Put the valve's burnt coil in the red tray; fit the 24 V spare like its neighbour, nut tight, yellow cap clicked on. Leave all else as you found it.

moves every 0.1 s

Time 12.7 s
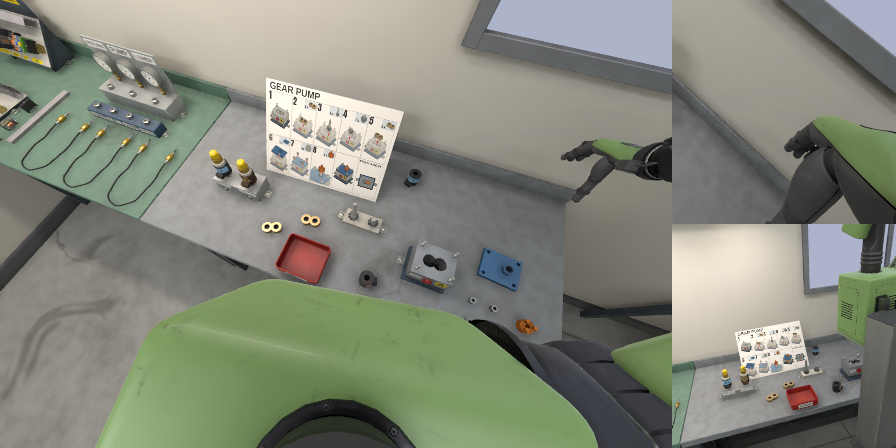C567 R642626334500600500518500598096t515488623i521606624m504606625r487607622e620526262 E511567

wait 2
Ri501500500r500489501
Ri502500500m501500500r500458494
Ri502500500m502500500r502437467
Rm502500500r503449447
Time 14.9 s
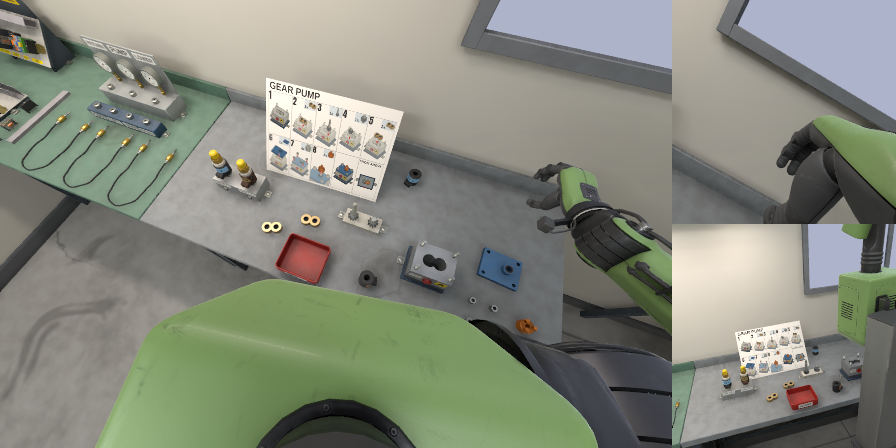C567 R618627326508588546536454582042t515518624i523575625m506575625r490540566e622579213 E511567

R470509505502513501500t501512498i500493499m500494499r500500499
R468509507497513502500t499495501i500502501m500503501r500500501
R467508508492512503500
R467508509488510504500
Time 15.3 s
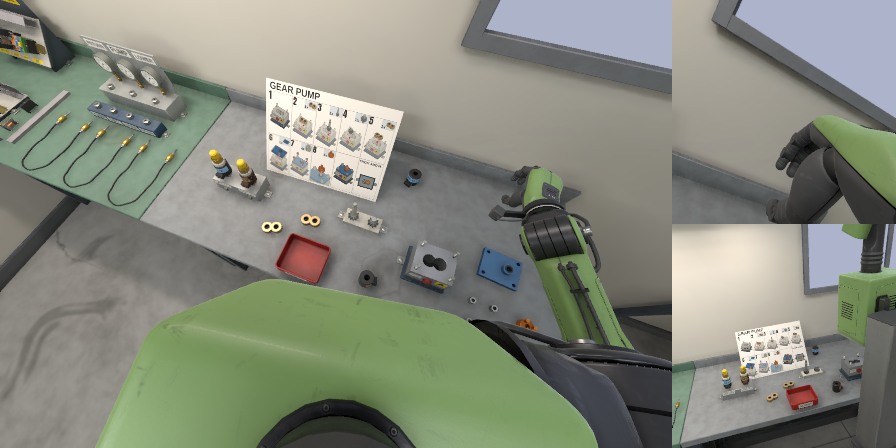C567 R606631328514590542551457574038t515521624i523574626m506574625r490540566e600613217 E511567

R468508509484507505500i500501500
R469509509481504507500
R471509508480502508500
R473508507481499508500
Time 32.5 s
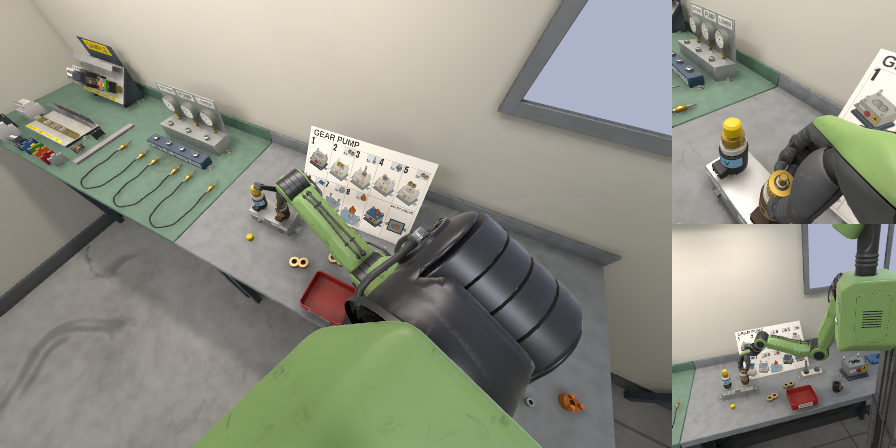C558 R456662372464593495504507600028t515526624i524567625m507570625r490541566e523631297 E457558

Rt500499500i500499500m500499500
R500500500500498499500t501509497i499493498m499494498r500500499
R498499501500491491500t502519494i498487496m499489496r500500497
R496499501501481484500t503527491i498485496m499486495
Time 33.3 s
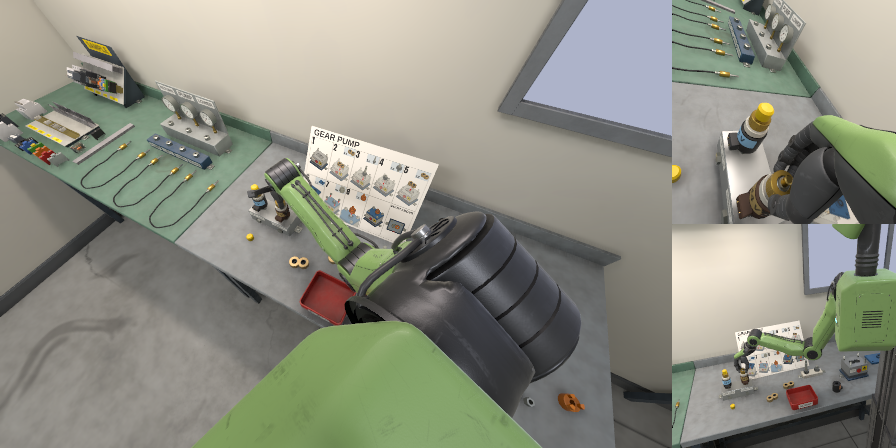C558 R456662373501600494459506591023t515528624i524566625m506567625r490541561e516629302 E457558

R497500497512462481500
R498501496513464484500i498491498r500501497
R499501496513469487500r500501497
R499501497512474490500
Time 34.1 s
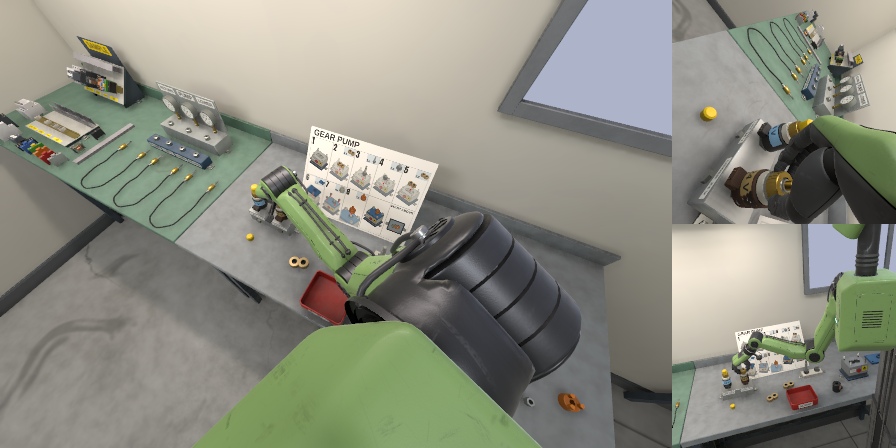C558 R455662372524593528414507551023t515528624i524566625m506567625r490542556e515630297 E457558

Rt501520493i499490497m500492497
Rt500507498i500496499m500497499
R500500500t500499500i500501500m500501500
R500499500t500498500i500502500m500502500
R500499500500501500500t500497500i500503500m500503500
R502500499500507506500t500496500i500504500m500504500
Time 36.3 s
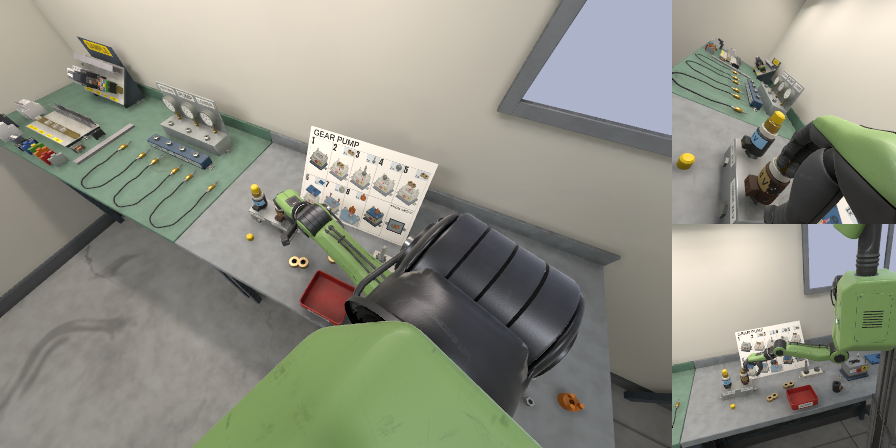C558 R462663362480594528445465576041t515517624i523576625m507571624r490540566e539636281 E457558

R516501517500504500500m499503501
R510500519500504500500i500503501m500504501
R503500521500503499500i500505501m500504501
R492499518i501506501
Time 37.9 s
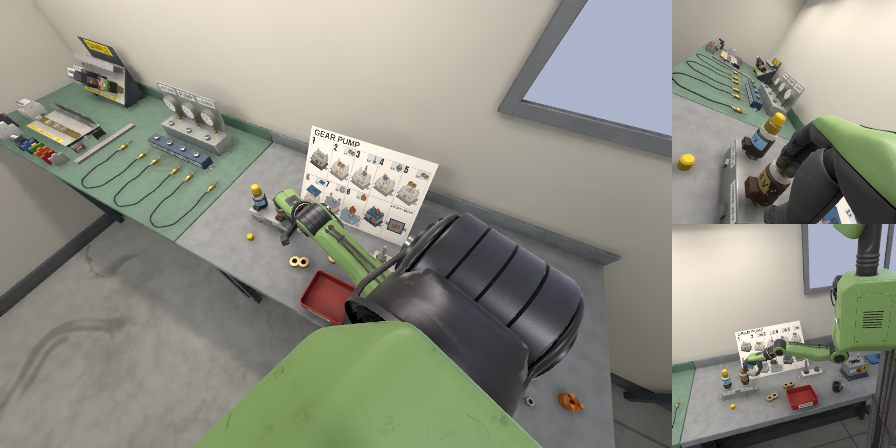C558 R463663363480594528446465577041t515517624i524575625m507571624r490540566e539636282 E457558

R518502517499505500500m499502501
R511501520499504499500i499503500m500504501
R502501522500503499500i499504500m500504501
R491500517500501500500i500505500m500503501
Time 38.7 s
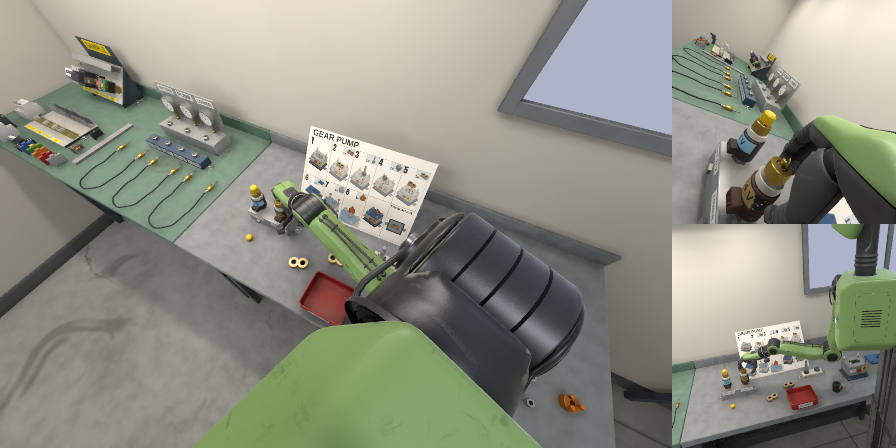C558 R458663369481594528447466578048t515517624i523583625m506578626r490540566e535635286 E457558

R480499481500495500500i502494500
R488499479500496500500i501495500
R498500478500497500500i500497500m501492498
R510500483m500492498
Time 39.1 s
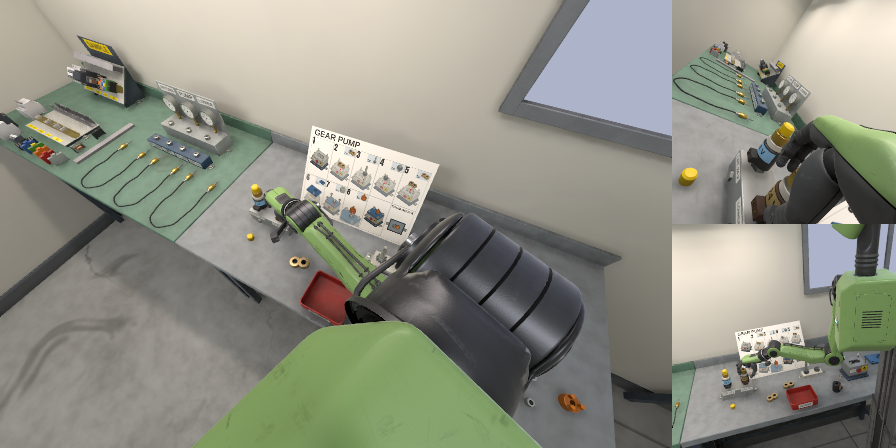C558 R455663363479594527443466575046t515517624i524576625m507579626r490540566e532636282 E457558

R518500490500501500500
R522500500500503500500m499494499
R523501508500504500500
R523501515500504499500m498499500
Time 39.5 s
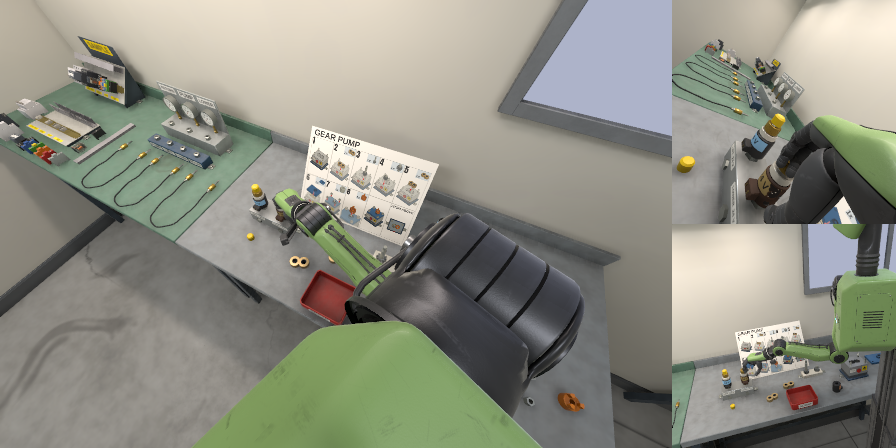C558 R463662363480594528446465577041t515517624i524575625m507571624r490540566e539636282 E457558

R519502517499504499500m498503501
R511501520499504500500i499503500m500504501
R502500521500504500500i499504500m500504501
R492499517500501500500i500506501
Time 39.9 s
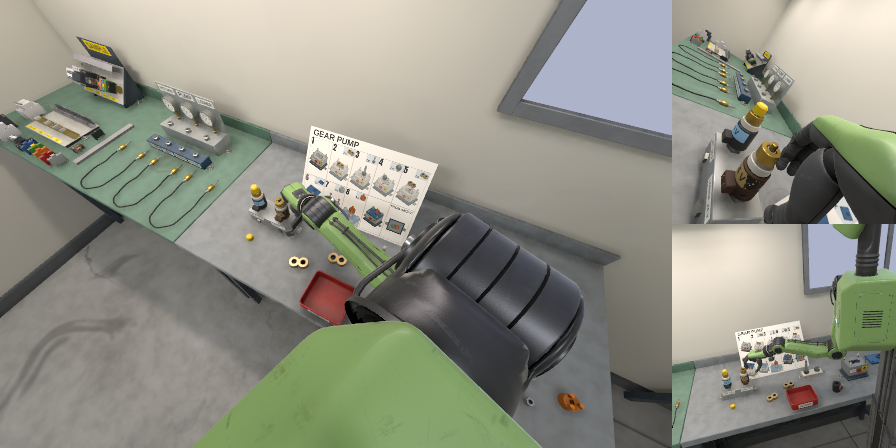C558 R466663369481594529449466579041t515517624i523572625m506575625r490540566e542634286 E457558

R483499508500499500500i501506501
R479500498500497500500i501506501
R478499492500496500500
R483499490
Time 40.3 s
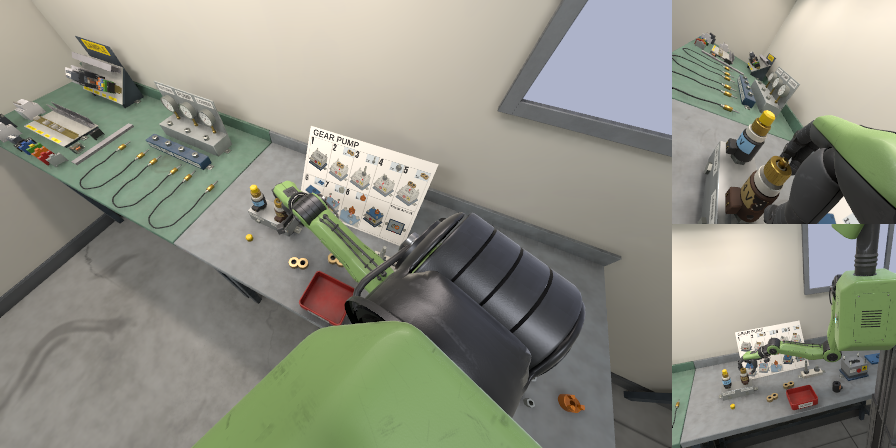C558 R459663369480594528447466578048t515517624i523583626m506577625r490540566e535635286 E457558

R492499492i502494500
Ri502494500m501498500
R501500497i501494499
R500500496i500494500m502495499
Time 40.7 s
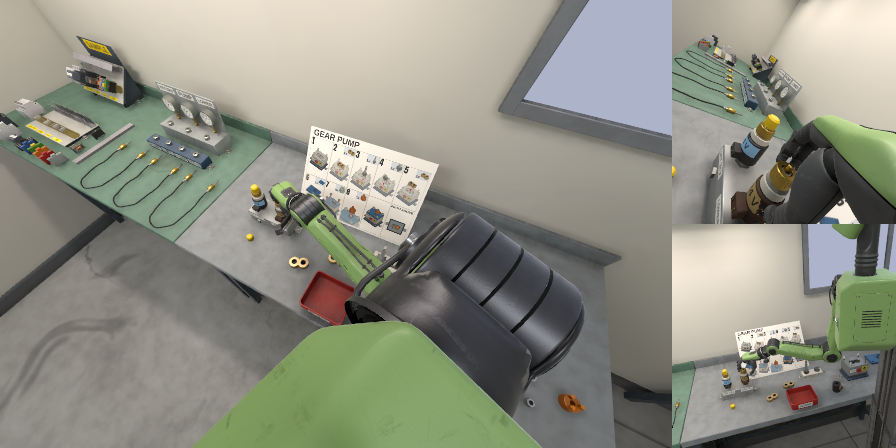C558 R458662369480594528447466578048t515517624i525580626m506580626r490540566e533635286 E457558

R494500491500498500500i499494499m501494498
R488500486500496500500i499493499m501493498
R490500480500496500500i499494499m501491498
R497500478500497500500i499500500m500489498
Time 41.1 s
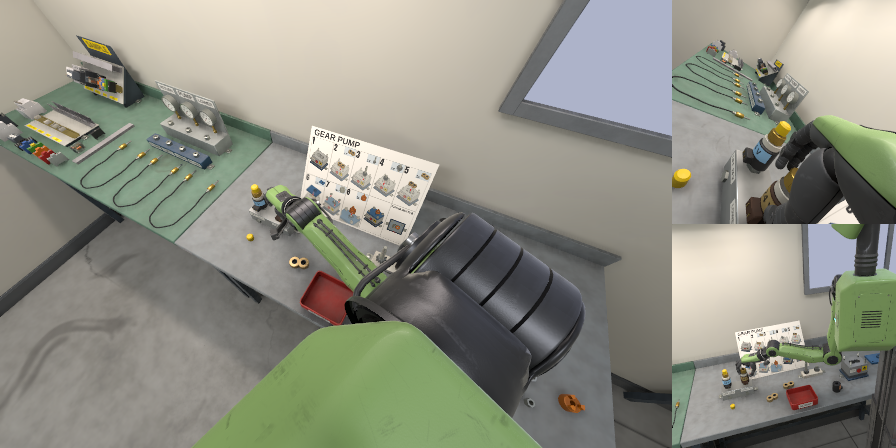C558 R455662364479594527444466575045t515517624i524573625m508581626r490540566e532636283 E457558

R509500482i499502501m500489498
R518500489500501499500i500503501m499490498
R522500500500502500500i500502500
R522501508500504500500m499499500
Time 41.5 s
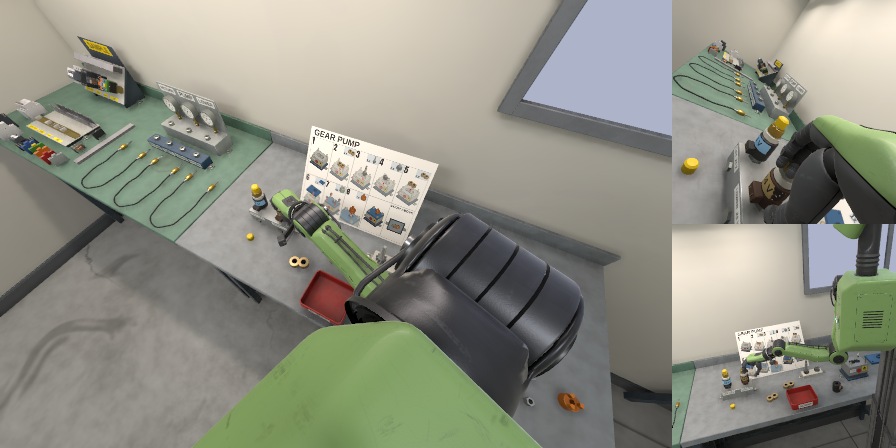C558 R461662362480594528445465576040t515517624i524576625m507569623r490540566e537636281 E457558

R520501514500504500500m499502500
R517501516500504499500m499505501
R511501519499504499500m499505501
R503500521499504500500i499505501m500505501
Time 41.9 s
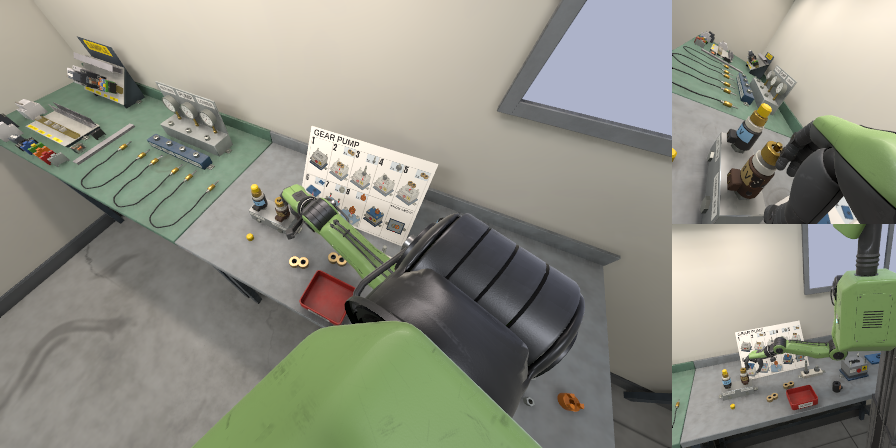C558 R466662368482594529449466579041t515517624i523572625m506574625r490540566e542635285 E457558

R492500517500502500500
R483500509500499500500i500506501
R478499498500497500500i501503500
R477498490500496500500
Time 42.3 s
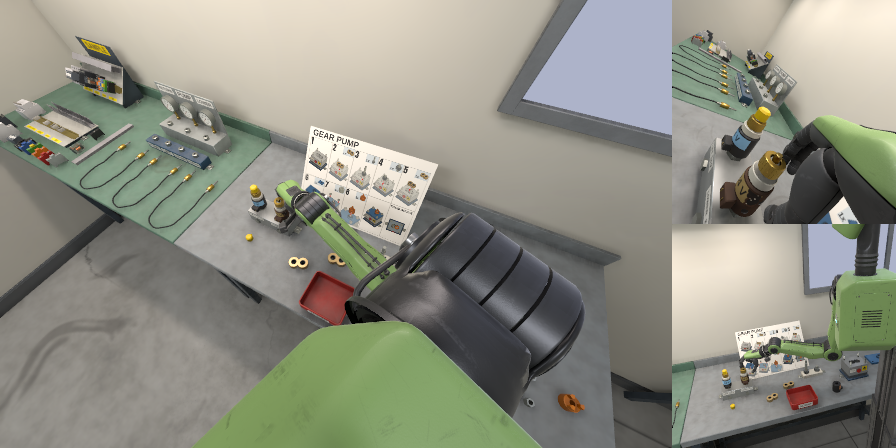C558 R462663371481594528449466579046t515517624i521580626m506576625r490540566e536634287 E457558

R477498484500495500500
R480499482501495500500i502493499
R488499479501496500500i501493499m501495499
R497499478500497500500i500497500m501492499
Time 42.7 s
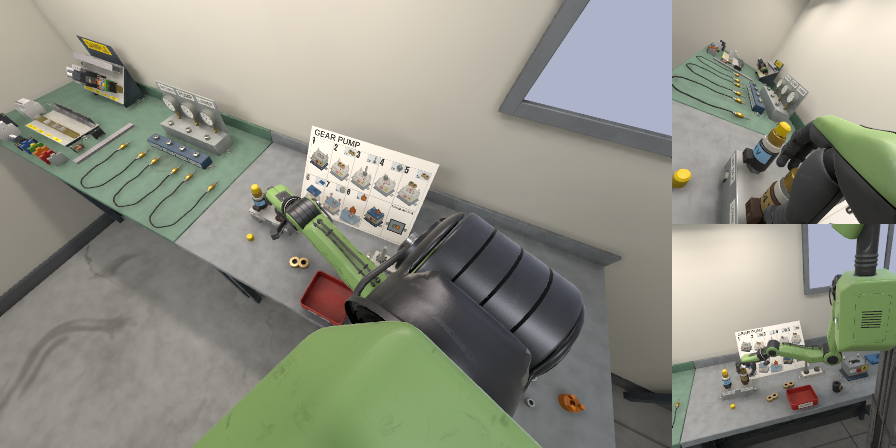C558 R455662365479594527444466575047t515517624i524576625m507582626r490540566e532636284 E457558

R509499482m500492499
R518500490500501500500m499491499
R522501500500503500500
R523501508500504500500
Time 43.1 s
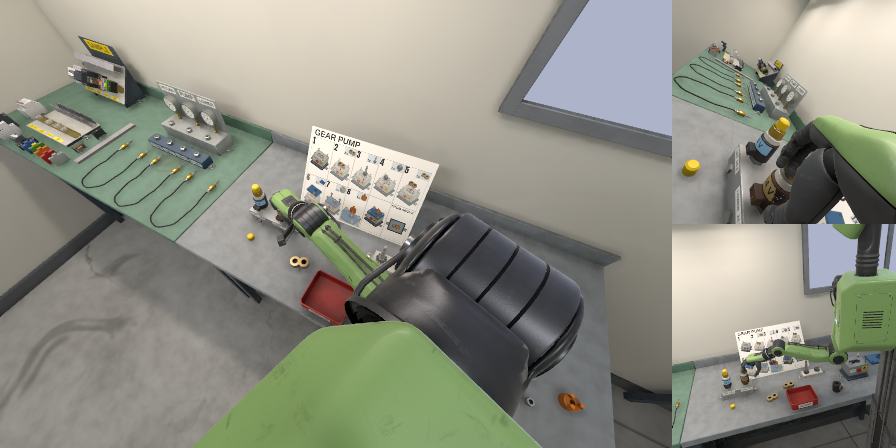C558 R461662362480594528445465576041t515517624i524576625m507571624r490540566e537636281 E457558

R523501515500504500500
R519502518500504500500m498503500
R511501520499504499500i499503500m500504500
R501500520499504500500
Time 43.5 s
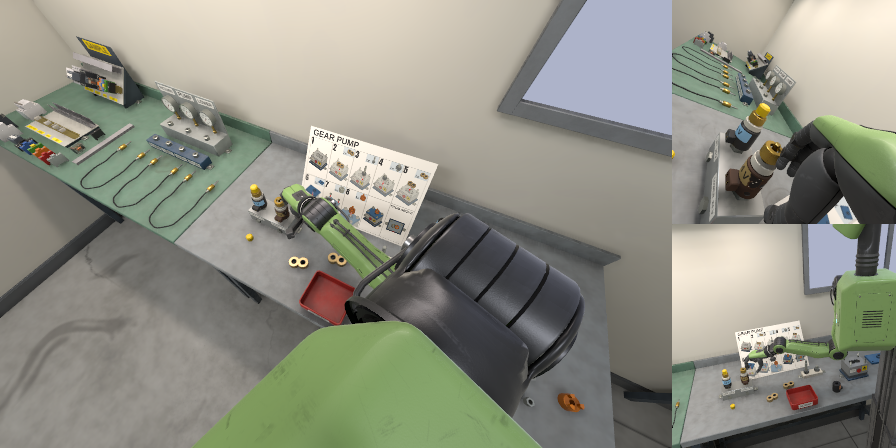C558 R466662368482594529449466579041t515517624i523573625m506574625r490540566e542634285 E457558

R491499515500502500500i500505501m501503501
R483500507500499500500
R479499498500497500500i501505501
R477499491500496500500
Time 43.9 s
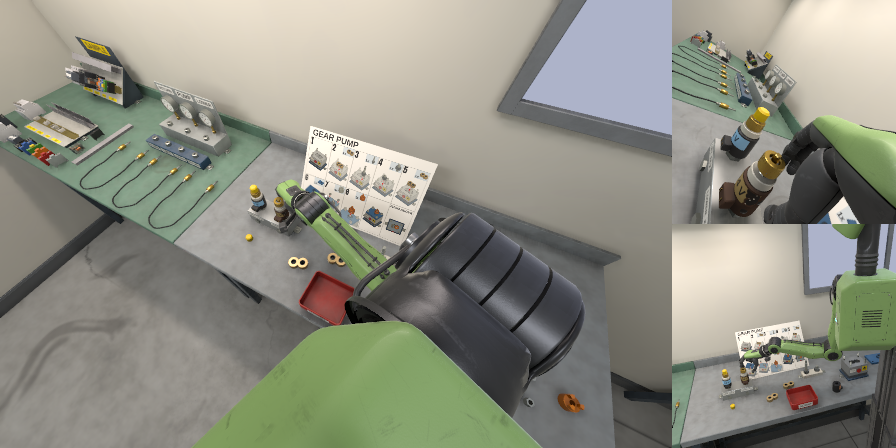C558 R460662370481594528449466579047t515517624i522582626m507576625r490540566e536634287 E457558

R476499484500495500500
R479499481501495499500i502494500
R488499478501495500500i501494500
R498500478m500493498
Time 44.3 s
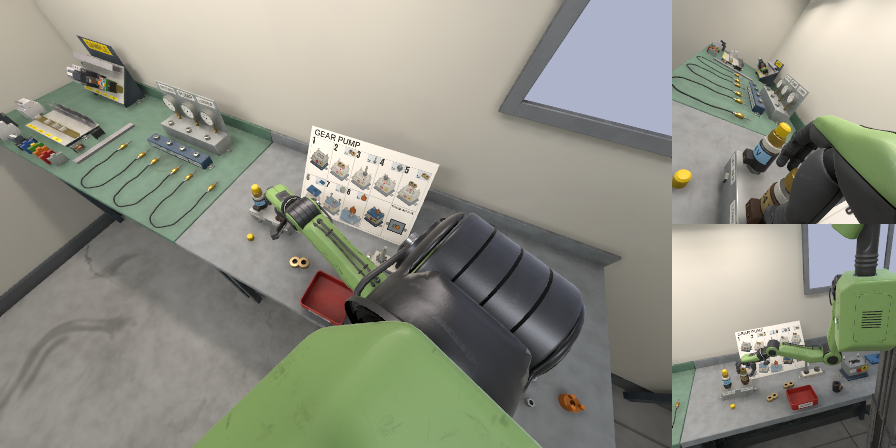C558 R455662364479594528444465575047t515517624i524577626m507581626r490540566e532636284 E457558

R510500483500499500500m500493498
R518501490500501500500m499493498
R521501500500503500500
R522502508499504499500
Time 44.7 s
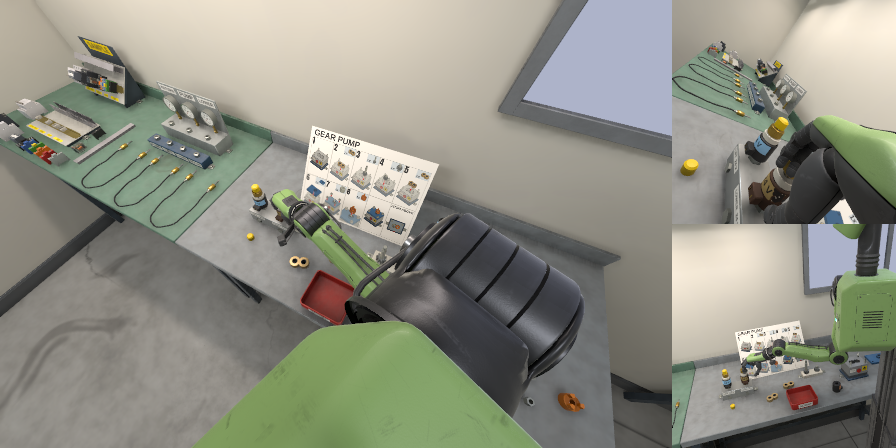C558 R461662362479594528445465576042t515517624i524576626m506571623r490540566e537636281 E457558

R520501514499504499500m499502501
R517501516500504500500
R510501519500504500500m500503501
R502501520500503500500i500505500m500503501
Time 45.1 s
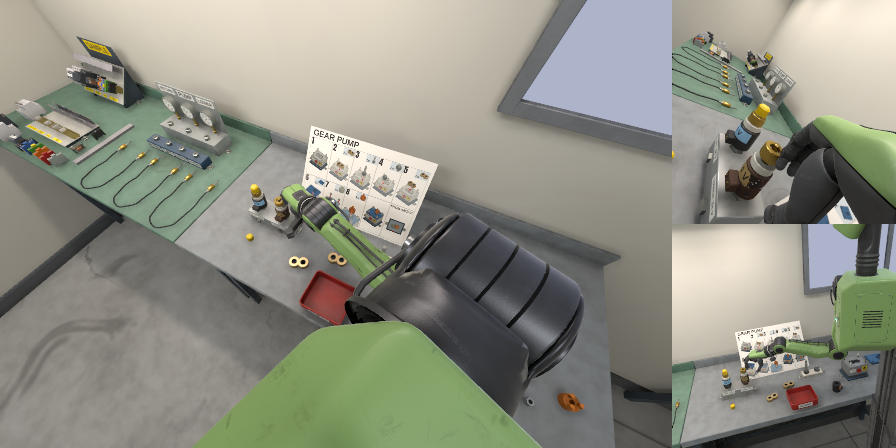C558 R466662367481594529449466579041t515517624i524572625m506574625r490540566e542634285 E457558

R491500515i500506500
R482500508500499500500
R476499502500497500500
R474499498499497499500
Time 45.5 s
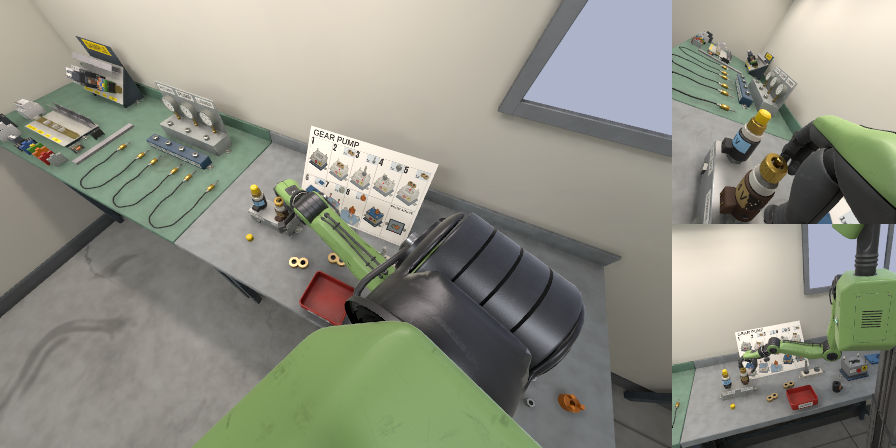C558 R459662371481594528448466578046t515517624i523580626m506576625r490540566e536634288 E457558

R481498498495499497500
R491497501491503494500i500498499
R498496505487505491500i500498500
R498496506484507490500t500504500i500496500m500496500
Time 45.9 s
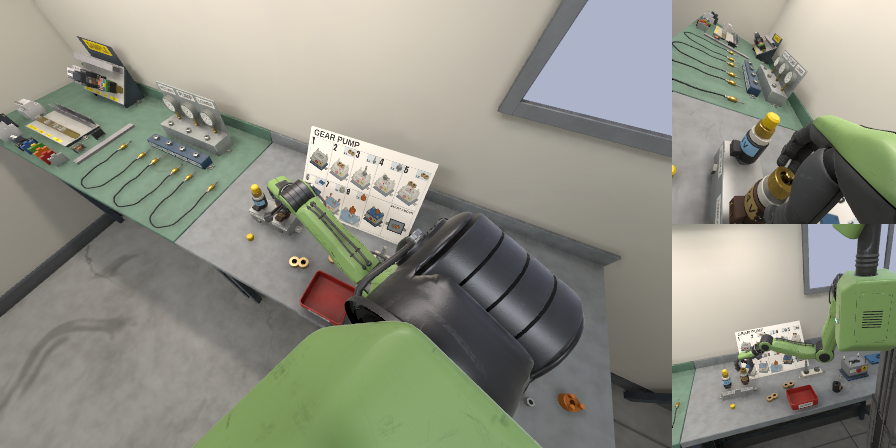C558 R456661372489598518449479583045t515517624i524577625m506576625r490540566e527633293 E457558

R497496505484507491500t500505500i500496500m500495500
R496497503487506493500i500495500m500495500
R498498502492504496500t500503500i500495500m500495500
Rt500503500i500496500m500495500
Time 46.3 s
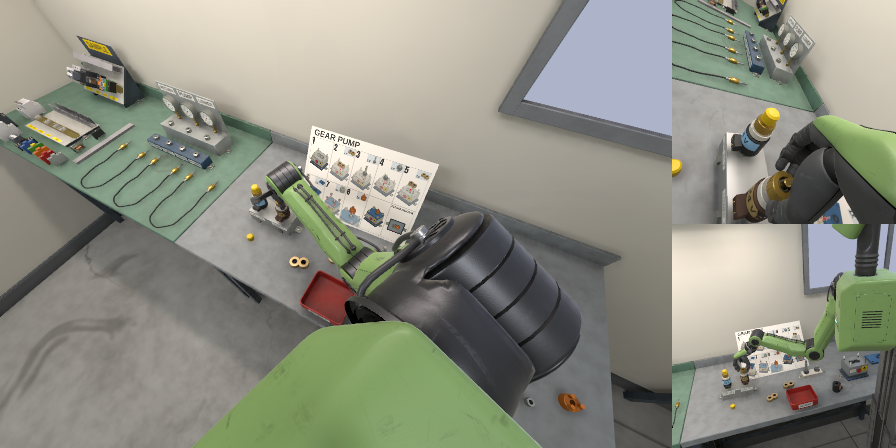C558 R456660372500600500455500589033t515522624i524571625m506569625r490540566e518630300 E457558

Rt500503500i500495500m500495500
Rt500503500i500496500m500495500
Rt500503500i500496500m501500500
Rt500504500i500495500
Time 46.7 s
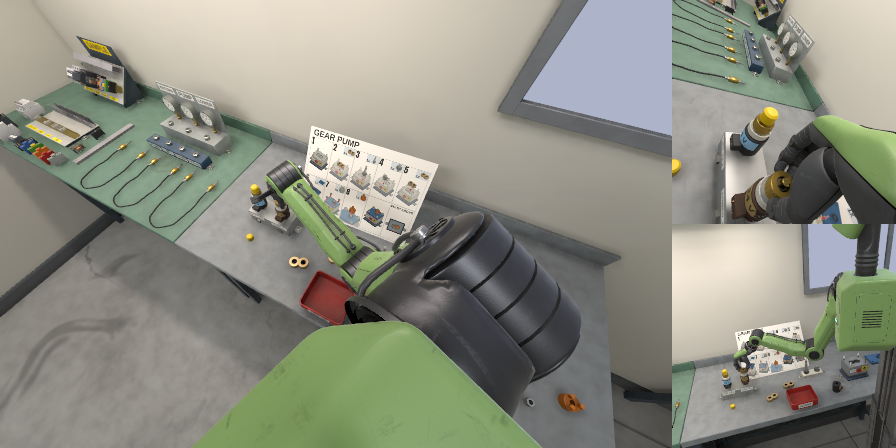C558 R456660373499600500455500589027t515525624i524567625m506566626r490540566e518630300 E457558

R500500499t500501500i500499500m500498499
Rt500506499i499497499m499494498r500500499
Rt501512497i499494498m499491497r500500497
Rt502516496i499492498m500490497
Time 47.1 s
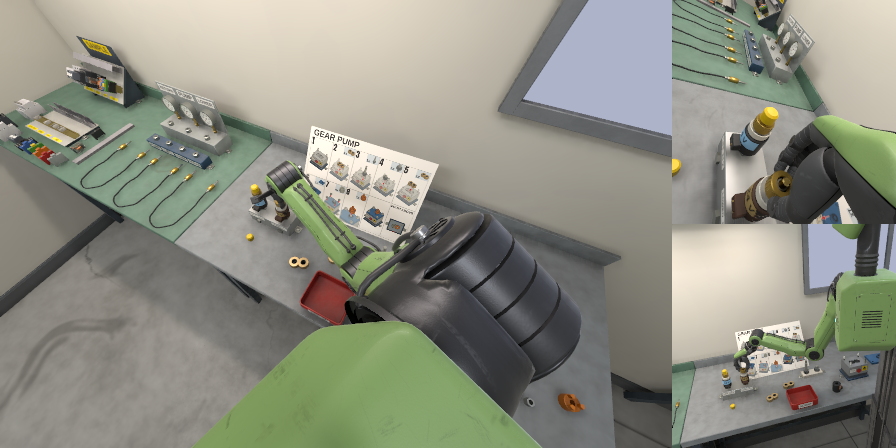C558 R456660372500600500455500589025t515526624i524566625m506566625r490540564e518630300 E457558

R500498499r500500497
R500490499t501516496i499492498m500490497r500500497
R500482499i499491498r500500497
R503477499500502500500r500500497
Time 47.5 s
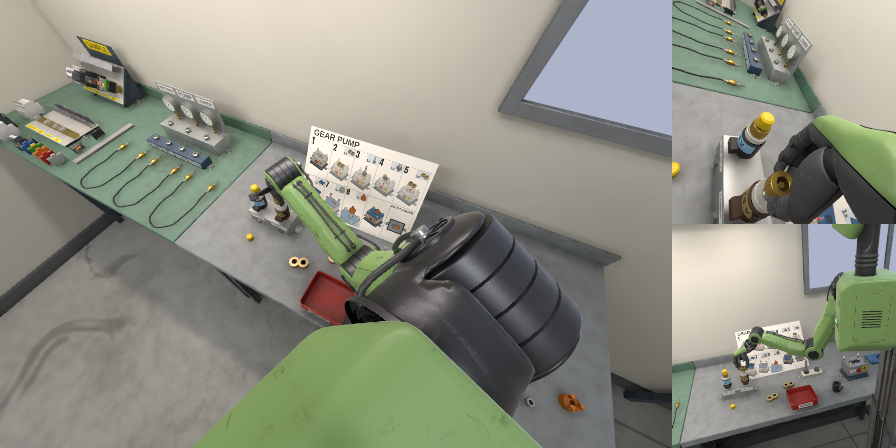C558 R456657372500600500455500589024t515527624i524566625m506565626r490540561e517629300 E457558

R508480498500503500500r500501497
R519492496500506500500
R530507493500508500500
R538522492500509500500r500501498
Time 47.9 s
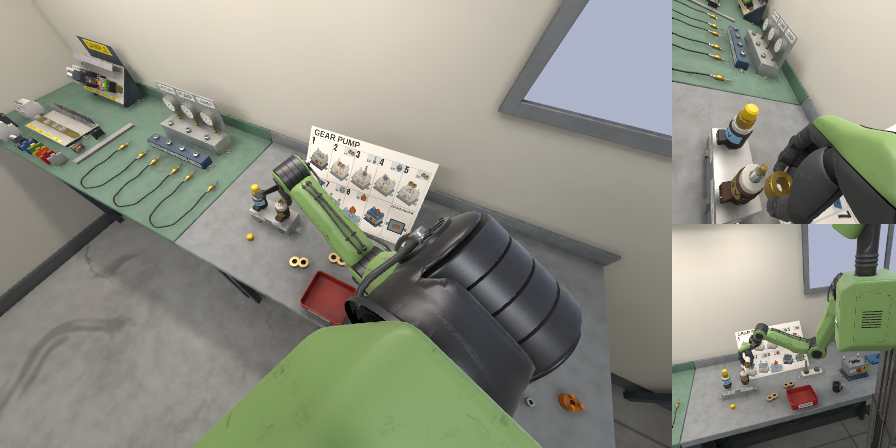C558 R463654371500600500462500593024t515526624i524565626m506565626r490541558e524630300 E457558

R539532492500509500500
R536541492500507500500
R531546493500504499500r500501499
R523550495500501499500
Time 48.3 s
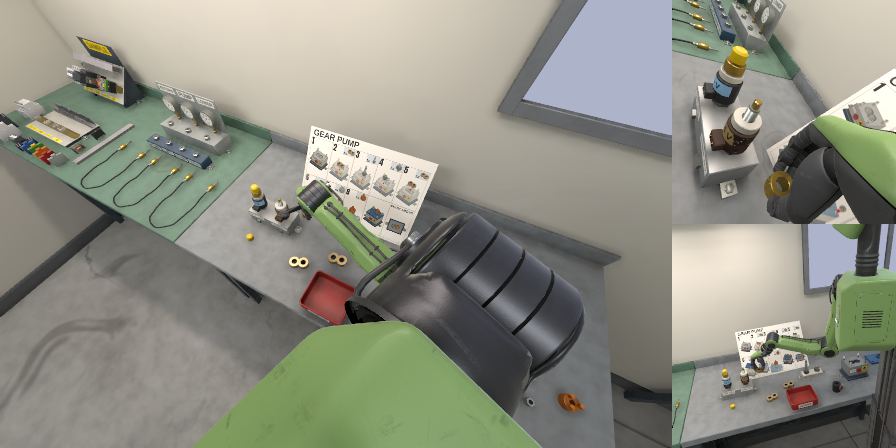C558 R479672368500600500471500596024t515526624i524565626m506565626r490542556e538633294 E457558

R518551497500499500500
R511548498500498500500
R506540499500497500500
R502528499500497500500
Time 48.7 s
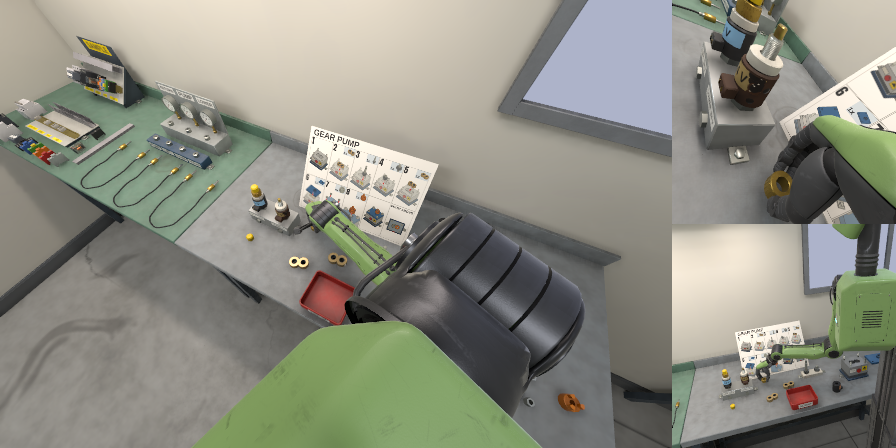C558 R483690367500600500468500595024t515526624i524565626m506565626r490543556e541633290 E457558

R500517499t501513497i499494498m500493498
R500508500t500504499i500498499m500498499
R500503501t500499500i500501500m500501500
Rt500498500i500502500m500502500
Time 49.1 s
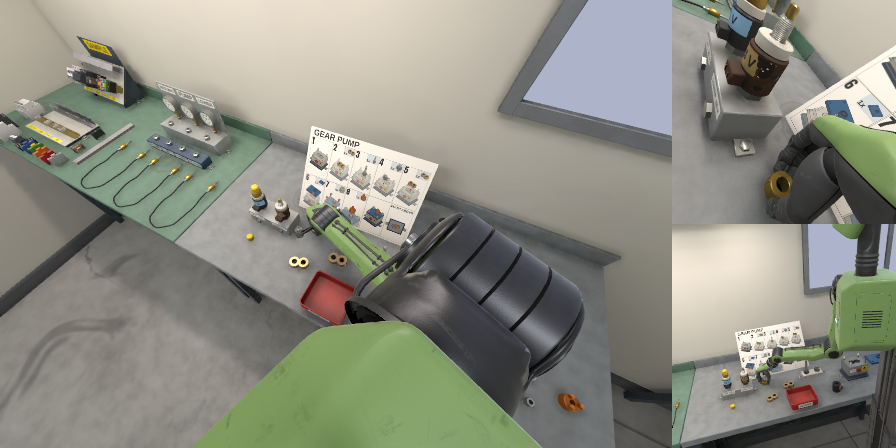C558 R483693367500600500467500594027t515524624i524566625m506566626r490543556e540634290 E457558

R500501500t500497500i500504500m500503500
Rt500496500i500504500m500504500
Rt500494500i500507500m500508500r500498504
Rt500497500r500499505
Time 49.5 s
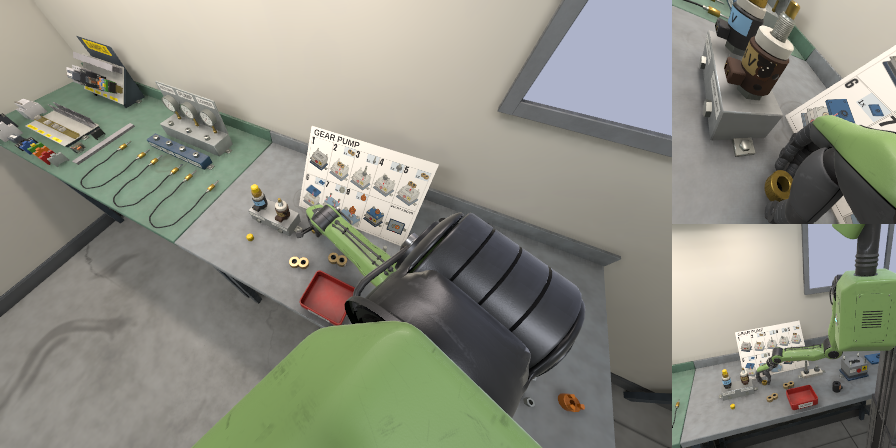C558 R483694367500600500467500594035t515521624i524571625m506570626r490542557e540634290 E457558

Rm500506500r500500506
R500498500t500498500i500503500m500505499r500499506
R500490500t500497500i500503500
R499479500500502500500m500502500r500499503
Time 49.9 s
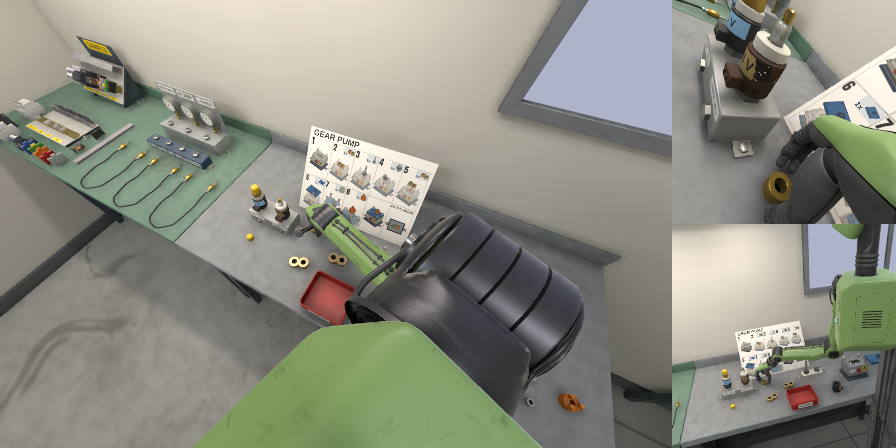C558 R483691367500600500468500595045t515517624i524577625m507578625r490540565e541634289 E457558

R494465503500503500500
R488455506500503500500r500500501
R480452510500501500500
R473454512500499500500
